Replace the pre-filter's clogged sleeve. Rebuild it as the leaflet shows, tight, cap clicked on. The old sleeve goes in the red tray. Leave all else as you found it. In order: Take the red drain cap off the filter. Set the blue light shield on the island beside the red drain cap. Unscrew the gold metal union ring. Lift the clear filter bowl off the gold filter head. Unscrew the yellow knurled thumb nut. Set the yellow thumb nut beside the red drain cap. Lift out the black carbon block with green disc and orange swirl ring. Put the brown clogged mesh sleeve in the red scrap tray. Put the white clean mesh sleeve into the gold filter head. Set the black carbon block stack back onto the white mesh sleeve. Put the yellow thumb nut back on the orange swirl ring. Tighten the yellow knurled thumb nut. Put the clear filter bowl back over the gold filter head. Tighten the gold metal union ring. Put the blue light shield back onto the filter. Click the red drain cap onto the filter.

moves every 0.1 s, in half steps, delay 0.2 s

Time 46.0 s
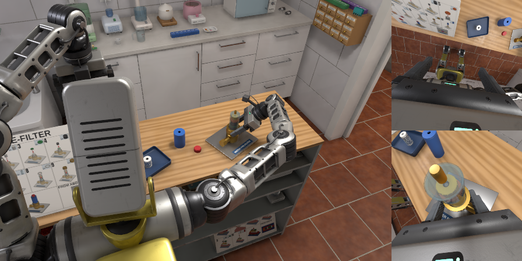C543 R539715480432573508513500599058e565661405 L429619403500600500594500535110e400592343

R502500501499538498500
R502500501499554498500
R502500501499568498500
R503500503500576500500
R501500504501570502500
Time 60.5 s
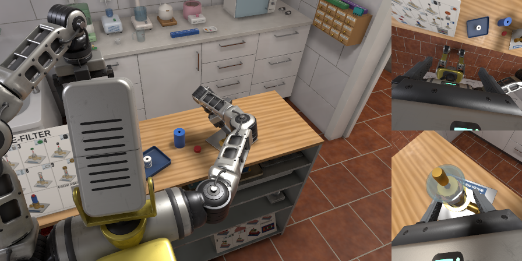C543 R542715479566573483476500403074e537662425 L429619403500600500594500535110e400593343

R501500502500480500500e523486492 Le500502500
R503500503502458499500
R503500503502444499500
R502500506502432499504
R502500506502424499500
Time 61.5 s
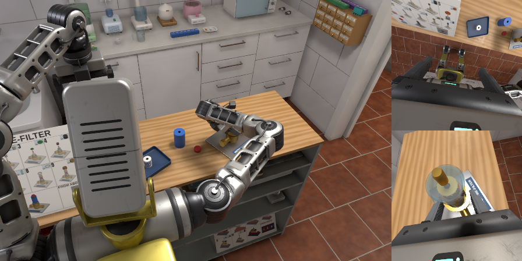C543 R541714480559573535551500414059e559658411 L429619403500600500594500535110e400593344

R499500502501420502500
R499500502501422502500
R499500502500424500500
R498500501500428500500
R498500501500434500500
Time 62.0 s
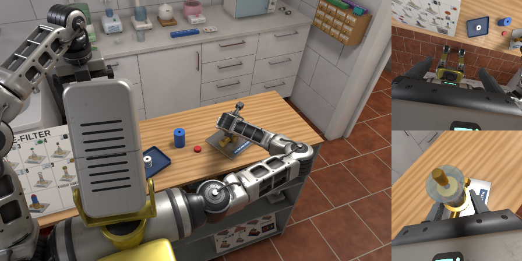C543 R541714481518573566597500474059e576662390 L429619403500600500594500535110e400593344

R500500500500440500500
R500500500500444500500
R500500500500444500500
R500500500500444500500
R500500500500444500500
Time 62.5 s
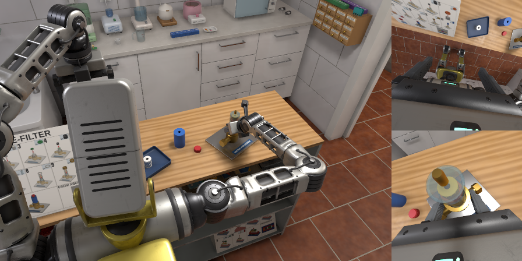C543 R540714481476573563593500536059e580664380 L429619403500600500594500535110e400593344

R500502500500440500500
R501502498500432500500
R501500498500426500500e461484572
R501500498500430500500
R502500499500442500500
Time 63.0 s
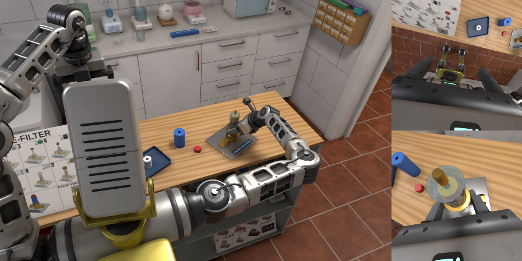C543 R539714480444573540558500582059e577663388 L429619403500600500594500535110e400593344

R502500499500460500500
R502500499500476500500
hold
R502500501500498500500
hold
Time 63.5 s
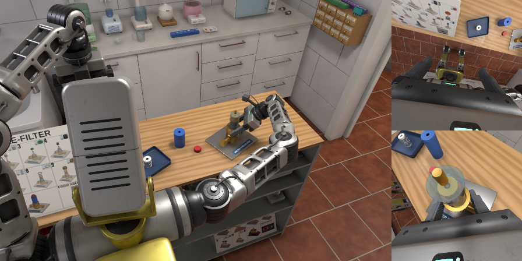C543 R539714480432573509514500599059e566662404 L429619403500600500594500535110e400592343

hold
R502500501500510500516
R502500501500524500500
R503500503500540500500
R503500503499554498500
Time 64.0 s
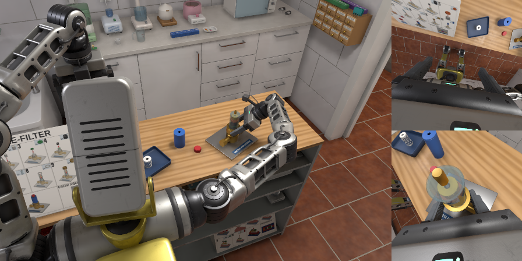C543 R539714480432573511515500599067e567662403 L429619403500600500594500535110e400592343

R502500501498568499500
R502500501500574500500
R501500502501570502500e528512443
R499498502501564502500
R501498502500560500500
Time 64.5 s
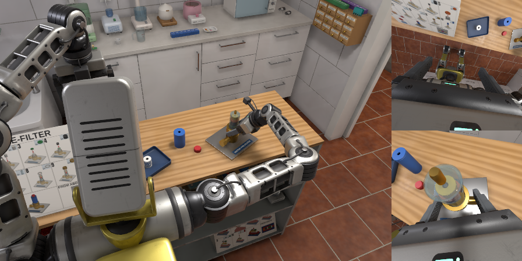C543 R540715480448574543564500577075e578662386 L429619403500600500594500535110e400592343

R502500501500558500500
R502500501499556502500
R504502501498560501500
R505502503500564500500
R505500503502568499500
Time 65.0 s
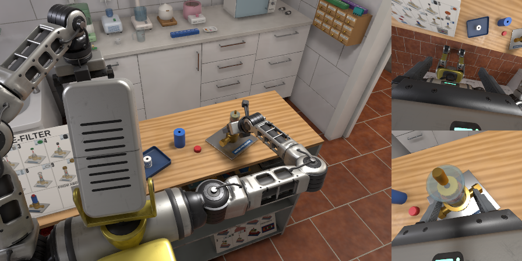C543 R540714481479573565595500530075e580663380 L429619403500600500594500535110e400593344

R504498501500574500500
R504498501501578502500e461484571 Le500498500
R504500501501580502500
R506496500502582499500
R503504495500582500500
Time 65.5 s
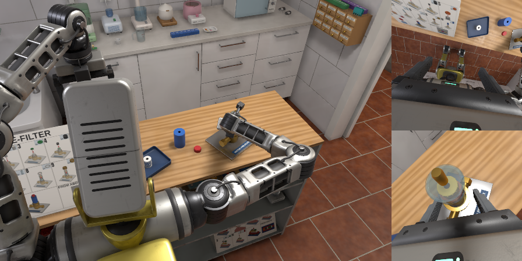C543 R541715481523574563594500465075e575662392 L429619403500600500594500535110e400593344

R503500497500580500500
R503500495498580501500
R503500495498580501500e424500558
R501500496500578500500
R499500496500576500500
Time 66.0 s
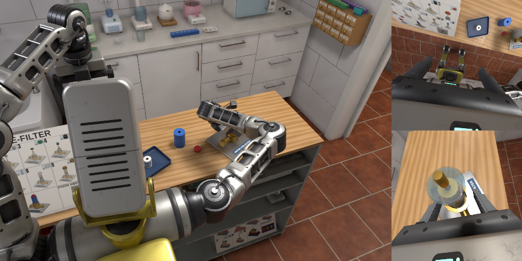C543 R542714480561573529543500409075e557659413 L429619403500600500594500535110e400593344

R501502496500570500500
R501500498500558500500
R501500498500540500500
R502500499500522500478
R502500501499500498500e499494502
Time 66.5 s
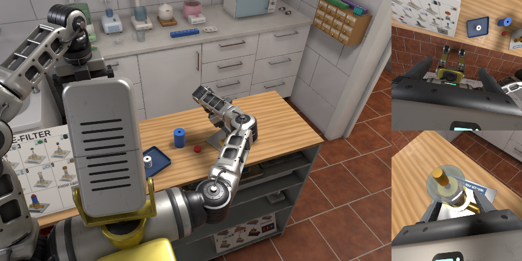C543 R542714479566574483476500403075e537662425 L429619403500600500594500535110e400593343

R501498502502480499500e523484492
R501498504502460499500
R501498504502444499494
R502498506502434499500
R502498506502428499500
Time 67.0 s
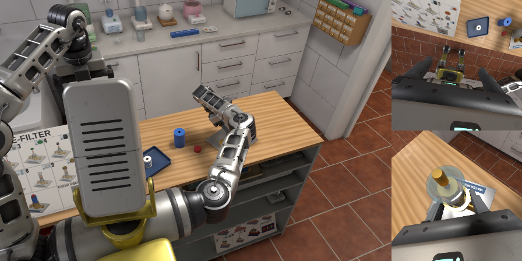C543 R542714479567573487482500402058e539661424 L429619403500600500594500535110e400593344

R500500506500424500500
R499500504501422502500
R499500504501422502500
R499500504500424500500e569500432
R499500502500424500500
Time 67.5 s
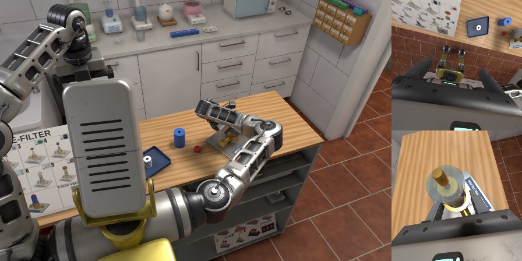C543 R542714480559573534550500413058e559659412 L429619403500600500594500535110e400593344

R499500502501424502500
R499500502501424502500
R498500501500424500500
R498500501500428500500
R498500499500432500500
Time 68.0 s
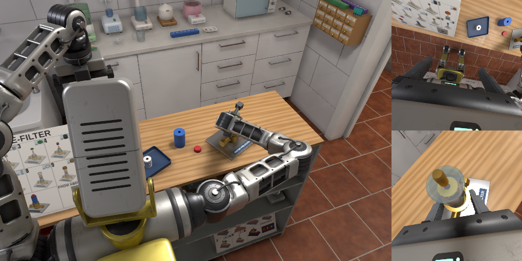C543 R541714481521573565595500470058e575662391 L429619403500600500594500535110e400593344

R499500498500438500500
R499500498500442500500
R500500500500444500500
R500502500500444500500
R500502500500442500500
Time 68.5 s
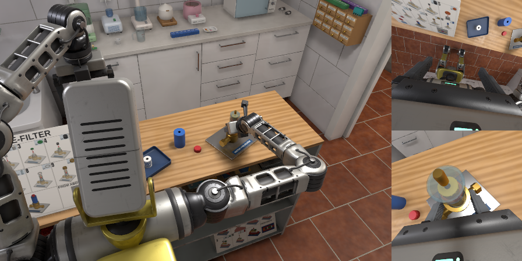C543 R540714481478573564595500533058e580664380 L429619403500600500594500535110e400593344

R499502498500440500500
R501502498500434500500
R501502498499430498500
R501500498499434498500e460486569
R501500498502446499500 Le500500500
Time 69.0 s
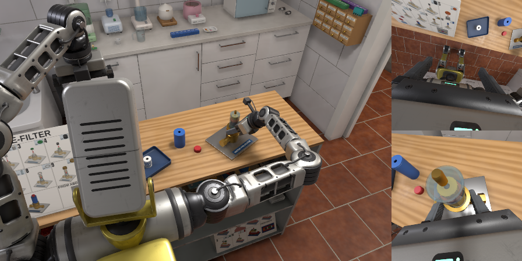C543 R539714480446573542562501579058e577663387 L429619403500600500594500535110e400593344

R502500499502462499500e467494546 Le503504503
R502500499500478500500
hold
hold
R502500499499500498522
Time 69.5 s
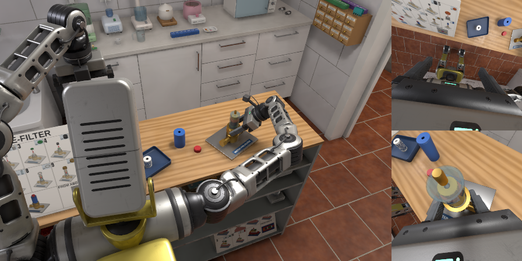C543 R539714480433572515522500598058e569661401 L429619403500600500594500535110e400593344

hold
hold
hold
hold
hold
hold
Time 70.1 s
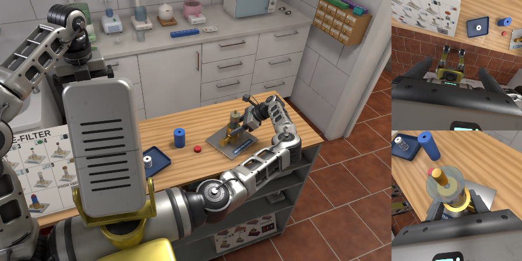C543 R539714480433573514521500598058e568661401 L429619403500600500594500535110e400593344

hold
hold
R500492500499506498500
R501480502499512496500
R501466502498520492500
R500458500496528486488
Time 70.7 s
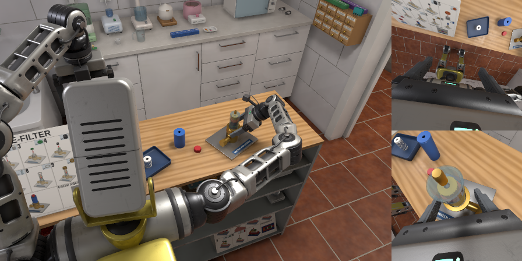C543 R539713480434573515523500597080e569661401 L429619403500600500594500535110e400593344

R502464499492538477500
R502478501486546471500
R502488501482550470500
R504494501477550469500
R504496501473550470500
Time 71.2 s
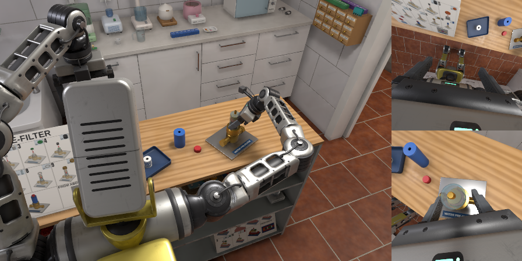C543 R539705480454585527551500586068e574659394 L429619403500600500594500535110e400593344

R502498499470550473500e466468542
R501498498469552477500
R501496498468550480500
R503498497471542485500
R502498499478530489500
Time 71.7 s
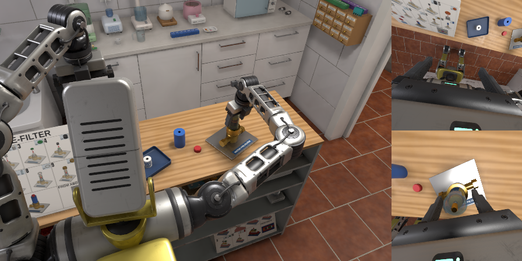C543 R540703480489598516585500553068e567652402 L429619403500600500594500535110e400593343

R500500500486516495500
R498500499496506499500
hold
hold
hold
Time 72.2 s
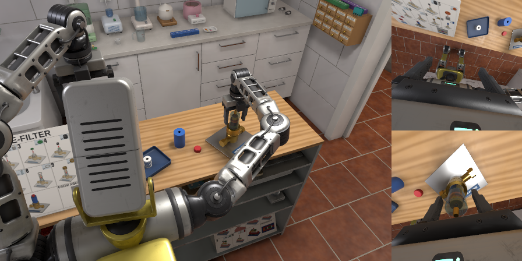C543 R540703480500600500595500530068e559649410 L429619403500600500594500535110e400593343

R501500502500500500469
hold
R500500500
hold
hold
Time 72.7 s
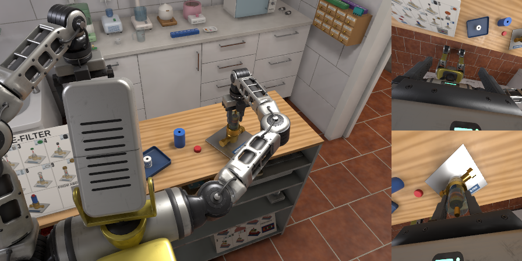C543 R540703480500600500595500530040e559649410 L429619403500600500594500535110e400593343

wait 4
R500496500
R500492500
R500490500
R500490500
R500492500
hold
